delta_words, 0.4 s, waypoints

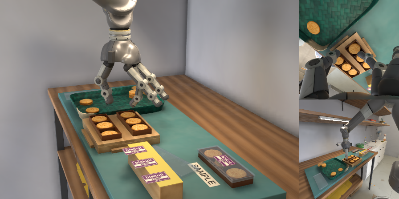R -83 364 1067, 0 100 -1, 94 0 -35, 53, tips 0 -39 176, 30 125 157, 0 37 178, -30 124 157. Base. Camera 467, 0 33 95, 100 0 0

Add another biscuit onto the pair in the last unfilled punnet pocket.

R right 19 down 4 away 142 tipaway 1 ccw 3 close 1t500500500i500500500m500500500r500500500
